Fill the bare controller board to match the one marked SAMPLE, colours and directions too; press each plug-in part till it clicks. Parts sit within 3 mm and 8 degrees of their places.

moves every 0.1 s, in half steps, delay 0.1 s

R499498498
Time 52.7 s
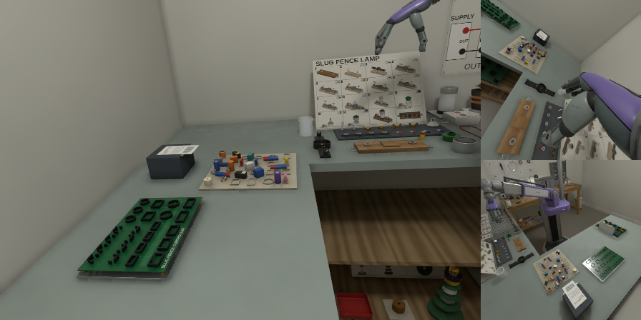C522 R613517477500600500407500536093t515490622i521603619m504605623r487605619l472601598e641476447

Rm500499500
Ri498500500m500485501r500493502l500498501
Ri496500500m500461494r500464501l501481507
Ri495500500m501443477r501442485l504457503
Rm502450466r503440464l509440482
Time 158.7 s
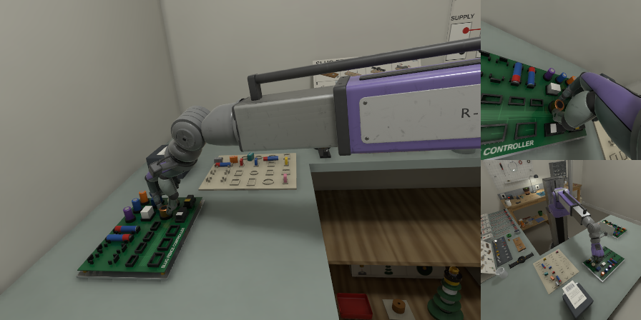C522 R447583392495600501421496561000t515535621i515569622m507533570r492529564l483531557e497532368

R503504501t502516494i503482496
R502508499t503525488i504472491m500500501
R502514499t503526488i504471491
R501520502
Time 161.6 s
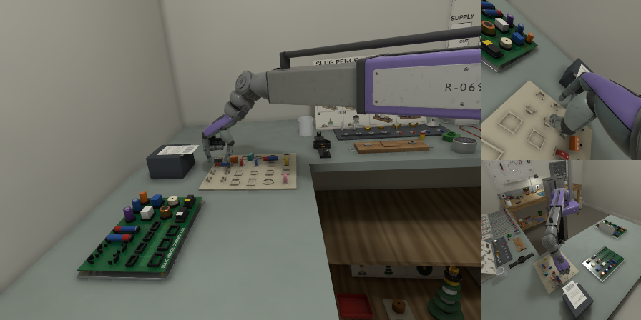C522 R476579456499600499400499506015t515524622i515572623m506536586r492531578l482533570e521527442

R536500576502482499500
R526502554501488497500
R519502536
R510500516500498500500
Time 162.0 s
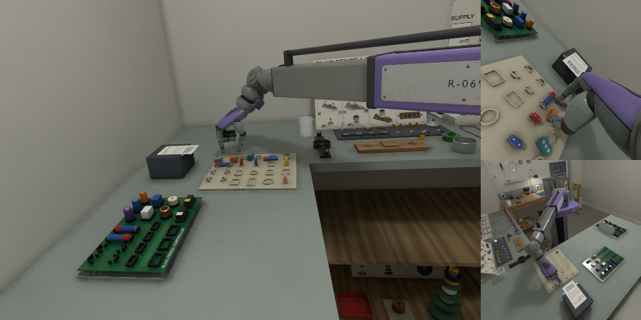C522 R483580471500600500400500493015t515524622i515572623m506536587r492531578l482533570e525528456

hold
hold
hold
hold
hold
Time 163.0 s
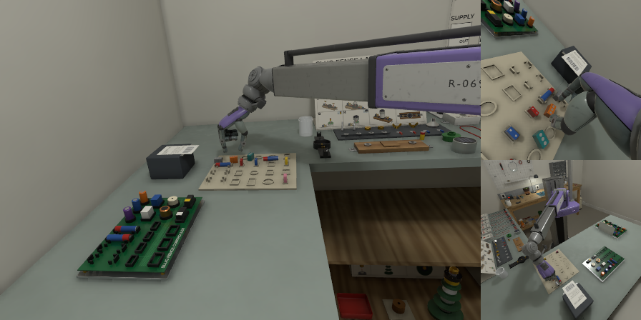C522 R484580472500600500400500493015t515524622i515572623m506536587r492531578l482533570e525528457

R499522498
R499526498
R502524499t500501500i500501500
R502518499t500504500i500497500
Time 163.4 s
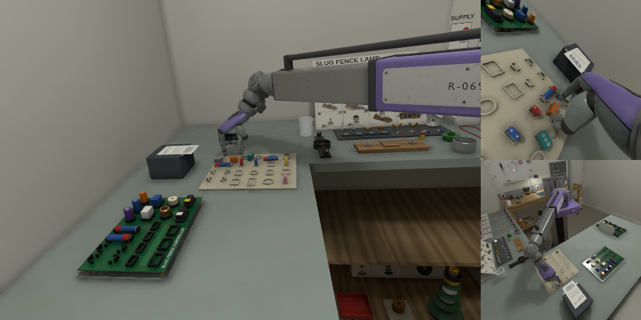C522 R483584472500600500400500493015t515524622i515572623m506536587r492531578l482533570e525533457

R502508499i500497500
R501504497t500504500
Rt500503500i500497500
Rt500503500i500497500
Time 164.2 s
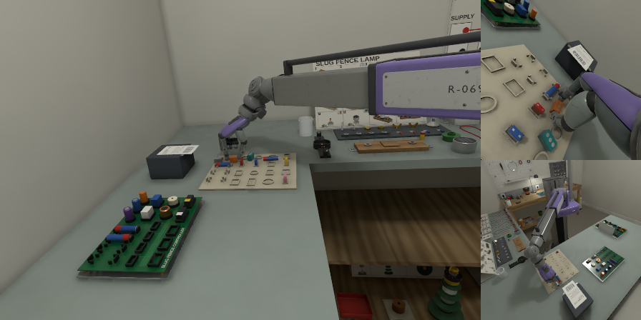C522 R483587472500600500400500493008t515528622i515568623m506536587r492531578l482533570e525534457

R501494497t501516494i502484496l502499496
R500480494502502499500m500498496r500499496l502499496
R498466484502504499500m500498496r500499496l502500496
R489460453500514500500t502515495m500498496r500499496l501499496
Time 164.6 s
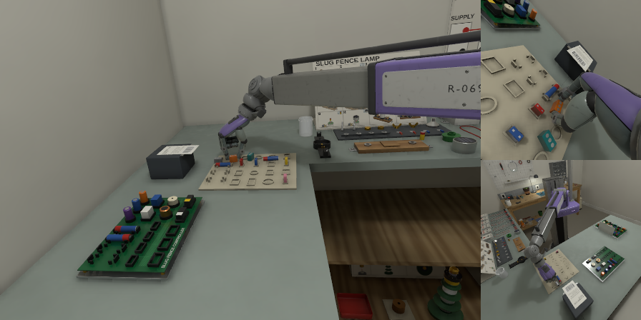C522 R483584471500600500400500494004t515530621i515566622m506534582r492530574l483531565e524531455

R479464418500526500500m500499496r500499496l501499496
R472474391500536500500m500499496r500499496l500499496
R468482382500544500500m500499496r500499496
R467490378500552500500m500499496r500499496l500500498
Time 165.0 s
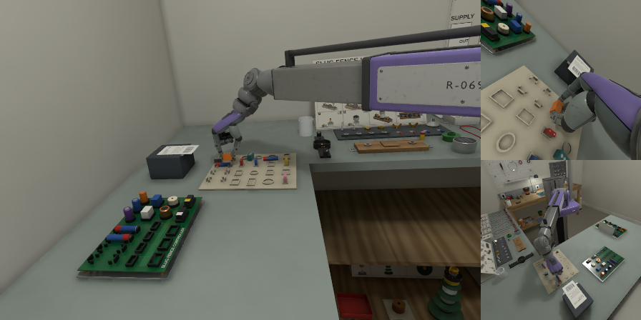C522 R478578453501600500401500515004t515530621i515566622m506533577r492529570l484530560e521526429

R468496375500556500500i502485497m500499496r500499496l500501498
R469498377501558502500
R466498376501562502500m500500497r500500497
R467498378500562500500
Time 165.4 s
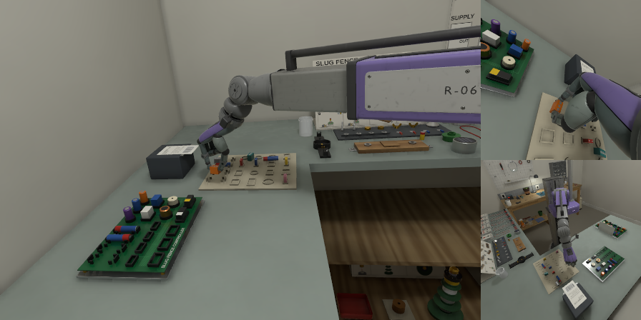C522 R471578426500600500416500555003t515530621i515566623m507531573r492528566l483531557e515526394

R467498378500562500500
R468498380500562500500m500501498r500501498
R467498378498564501500
R467500378497562499500
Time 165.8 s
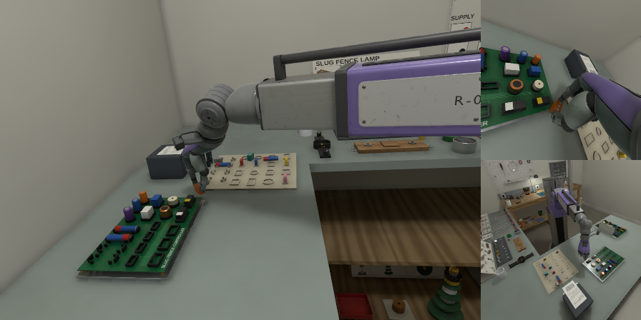C522 R463577400500600500450499587004t515530621i515566623m507532571r492528565l483531557e502526364

R468500380499560498500
R468502380499556498500
R468502380497550499500
R472504391497542499500
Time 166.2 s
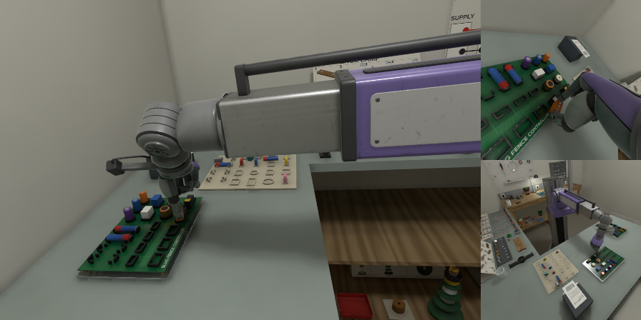C522 R456578374499600501491499600004t515530621i515566623m507533570r492529564l483531557e486526339

R476508409497534499500
R483512436497522497500
R491514463497512497500
R496510484
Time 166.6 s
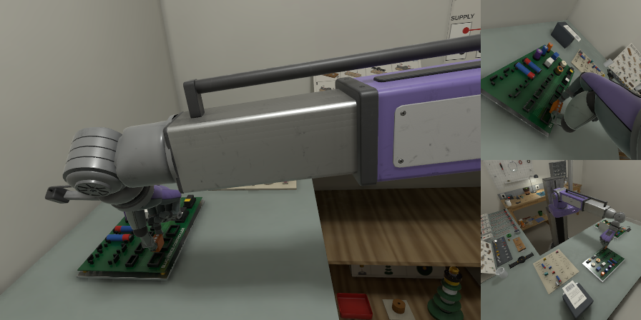C522 R451580356500600501512499599004t515530621i515566623m507533570r492529564l483531557e477528326

hold
hold
hold
hold
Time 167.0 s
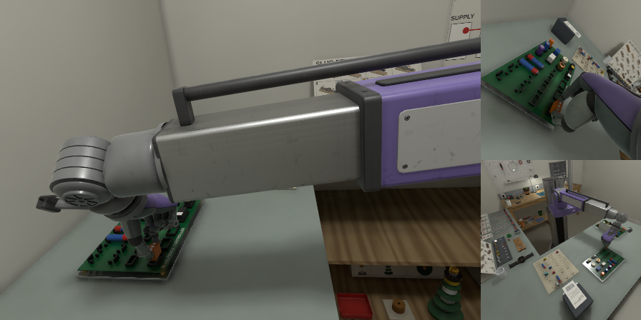C522 R451581355500600500513500599004t515530621i515566623m507533570r492529564l483531557e476529326

hold
R503498503
hold
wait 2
R503502501503500503500
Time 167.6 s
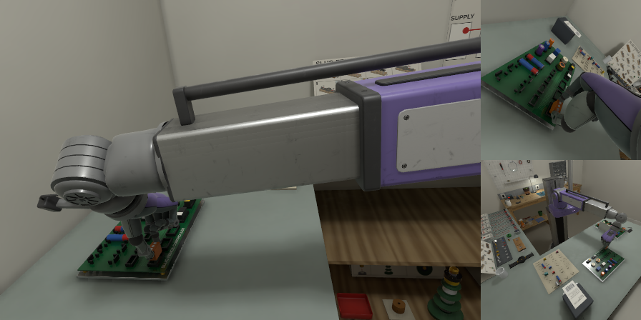C522 R451581355500600500513500599004t515530621i515566623m507533570r492529564l483531557e476529326

R502506499508500504500
R502510499
R503512501503500501500
R503510501
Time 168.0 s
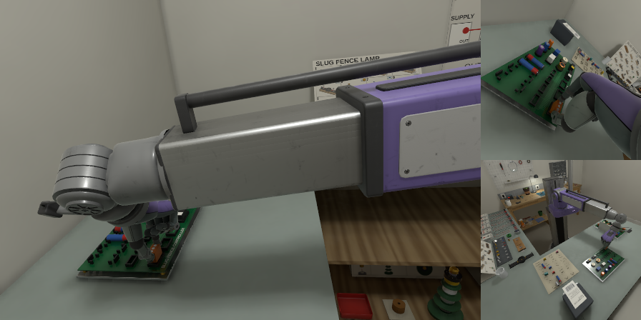C522 R451582355499600504513497599004t515530621i515566623m507533570r492529564l483531557e477531325

hold
hold
R501510502t502518494i503481495
R501514502t503526489i505473491m500500501
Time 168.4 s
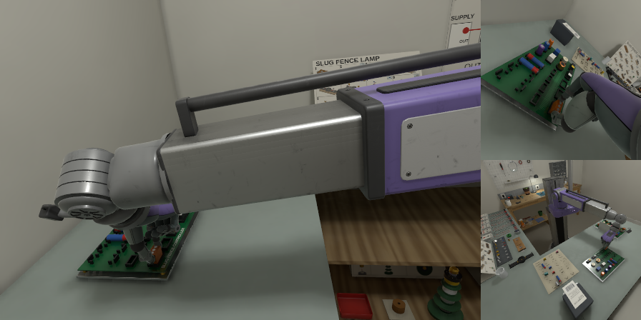C522 R451583355498600504513496599004t515530621i515566623m507533570r492529564l483531557e477532324

R501518502t503527488i505472490
R501522502i502472490
Rm500500499
hold
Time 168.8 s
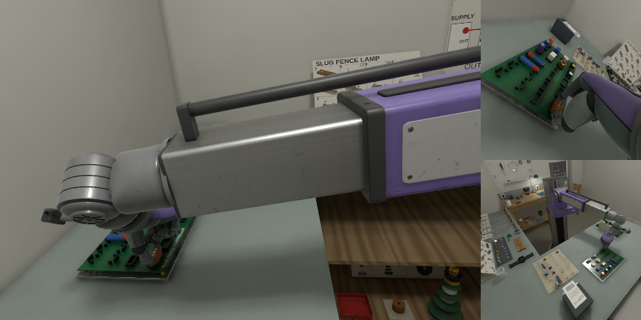C522 R451585355498600504513496599003t515531621i518565623m507533571r492529564l483531557e477533324

R499514503
hold
R499512503t502520493i500477493
R499504503t500507498i499492498
R499496503t500499500i501500500r500500501
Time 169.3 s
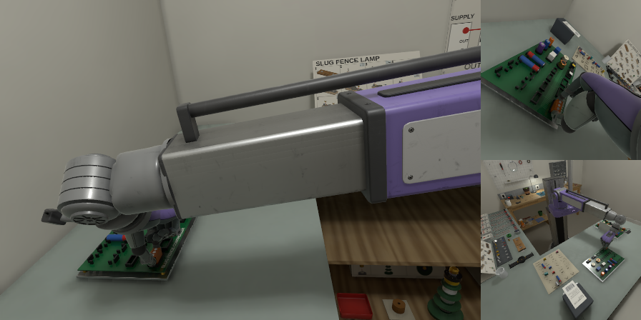C522 R451584355498600504514496599003t515531621i519566623m507533570r492529564l483531557e477533324

R501494504i501500500r500500501
Rt501500500i501501500r500500499
Rt501500500r500500499
R501494502i501501500
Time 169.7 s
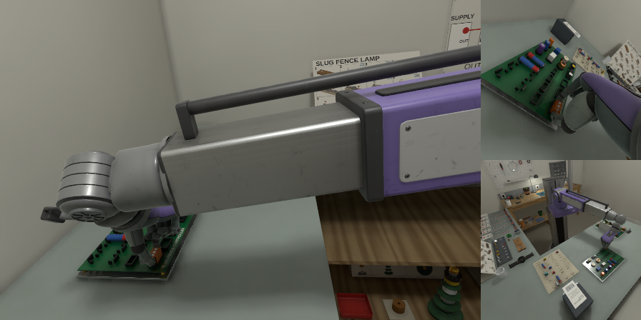C522 R451584355499600504513496599007t515528621i519567623m507533570r493529565l483531557e477532325

R503478503i500501500
R508464512500502500500t500499499i500502500
R528470547499512503500t500493499i499506500m500500505r500500503l500500503
R547484585499524503500t500489500i498510500m500501511r499501506l500500504
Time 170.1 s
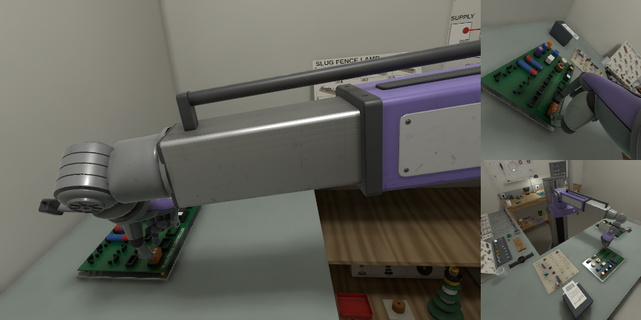C522 R452579357498600504515496599008t516527621i520569623m507533570r493529565l483531557e479528328

R561494606501534502500t500487501i497513500m500502511l499500509
R565498615501540504500t500489502i497511500m500503510l500500505
R565498617502544506500t500493501i498506500m500503507r500501503l500500506
R565498617502546506500r500501503l500500505
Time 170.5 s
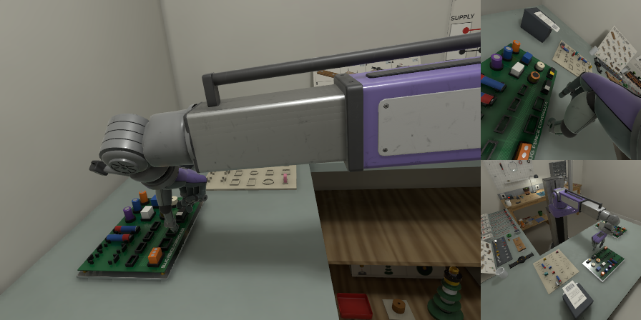C522 R465578380496600504540498592031t515513622i516583623m507535583r492530572l482531564e484527349

R567500616501550504500i499500500r500501503
R568500618503552503500r499501503l500501502
R566498619505554502500m500500501r499501503l501501502
R565498617505554502500
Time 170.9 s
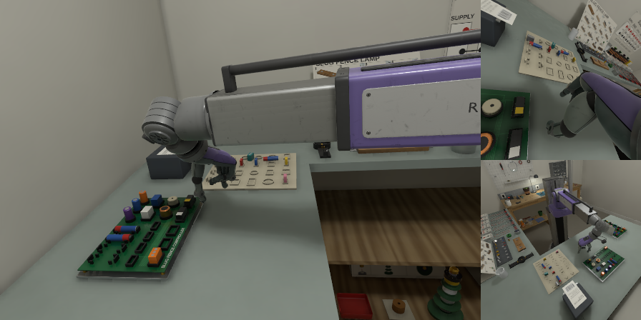C522 R479578405495600507571499571034t515511622i515584623m507536586r491531576l482531568e488527374

R565500615505552502500r500500501l500501502
R565500617505552502500
R565498617505552502500
R565498617505550502500
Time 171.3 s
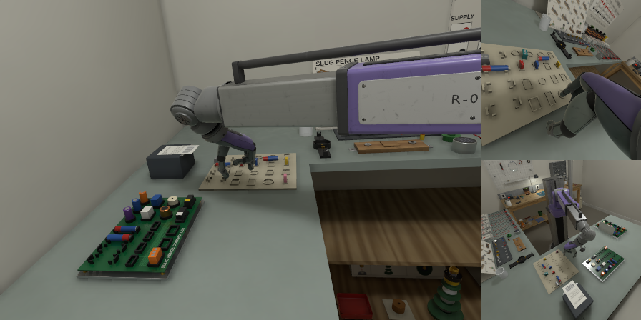C522 R493578431496599512592499538034t515511622i515584623m507536587r491531578l482532570e492527401

R565500617505546502500
R564500613504542501500
R559500604504536501500
R550502593504528501500
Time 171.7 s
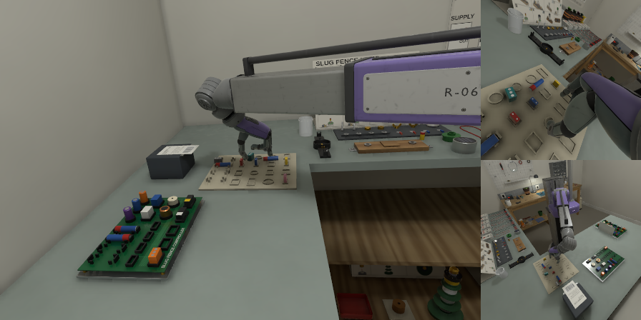C522 R506578456499599515600500505034t515511622i515584623m507536587r491531578l481532570e499528429

R538506565504520499500
R525506540502512499500
R513504519
R504500505
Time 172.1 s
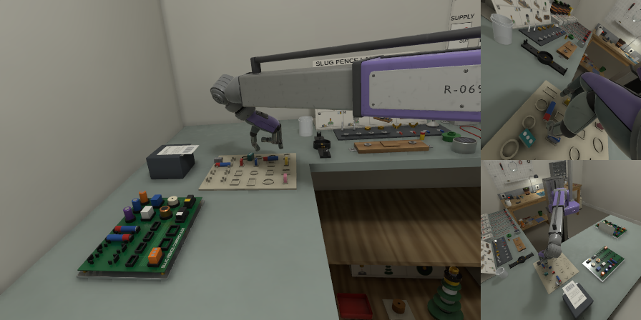C522 R514580469501599516600500492034t515511622i515584623m507536587r491531578l481532570e502529441

hold
hold
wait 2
R501498497
R501498496
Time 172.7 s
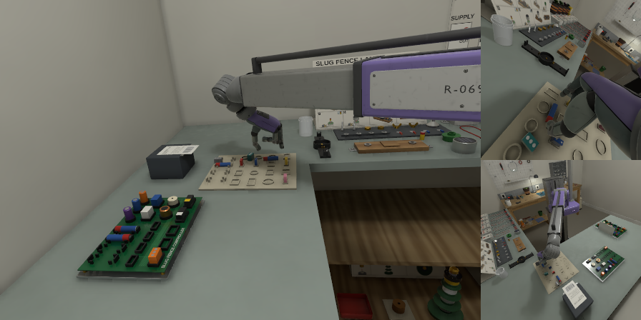C522 R514580469501599517600500492034t515511622i515584623m507536587r491531578l481532570e502529440

hold
hold
hold
R499512498502500499500
R499526498
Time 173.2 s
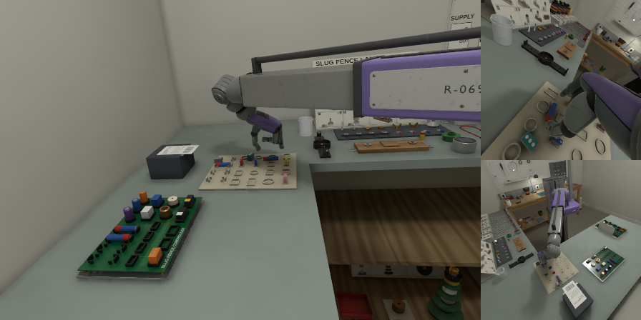C522 R514580468501599517600500492034t515511622i515584623m507536587r491531578l481532570e502530440

R499532498
R499526498501502502500t500502500i500499500
R499520498t500505500i500496500
R502512499i500496500
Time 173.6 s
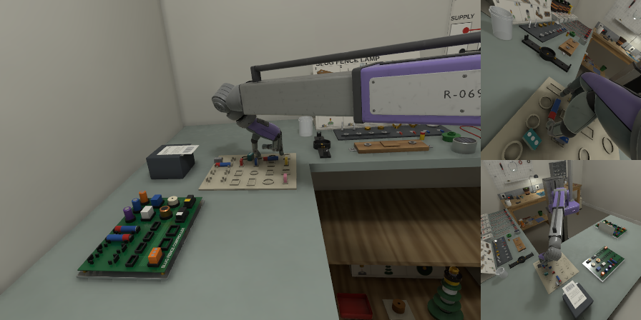C522 R513587468501598518600500491033t515512622i515583623m507536587r491531578l481532570e502536440

R502504499i500495500
R502502499i500495500
Ri500494500
Rt500499500i499500500
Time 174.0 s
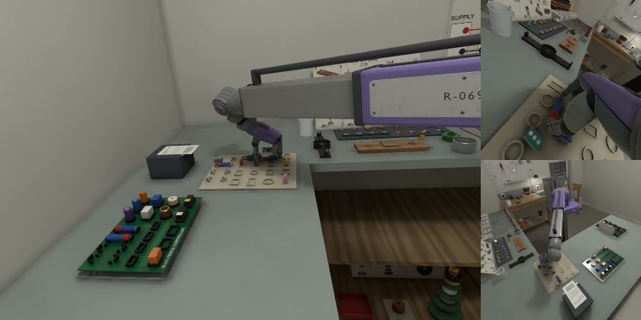C522 R513588468501598518600500491027t515516622i515578623m507536587r491531578l481532570e502537440

Rt500505499i500494500m500500499r500500499l501500500
Rt500512498i501487499m500498496r500499496l501499497
R502496499t501517497i502481498l502499496
R502494499m500498496r500499496
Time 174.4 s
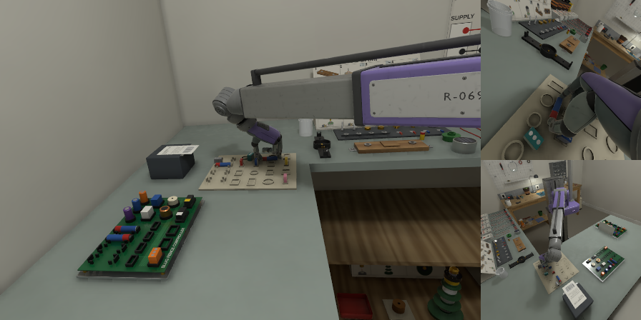C522 R513588468501598518600500491024t515517622i515576623m507535584r491531576l482531568e502536440

R499480498500498500500t501520496i502480497m500498496r500499496l502500496
R495462493500496500500t501521495m500498496r500499496l502500496
R479450471500484500500m500499496r500499496l501500496
R460448448500470500500m500499496r500499496l501499496
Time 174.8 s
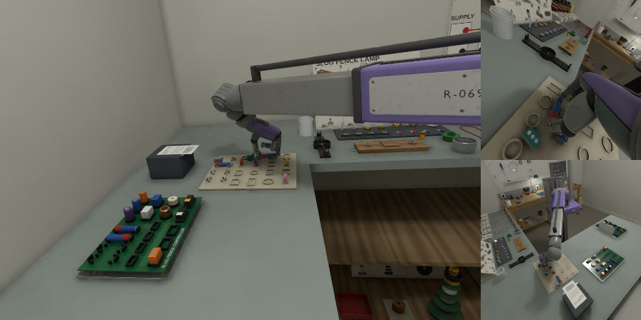C522 R512583467501598518600500494022t515517622i515575623m507533580r491530572l484531563e500531436

R442464427500454500500t502519496m500499496r500499496l500499496
R432484416500440500500m500499496r500499496l500500497
R432494416500436500500m500499496r500499496
R437496420500434500500m500500497r500500496l500501499
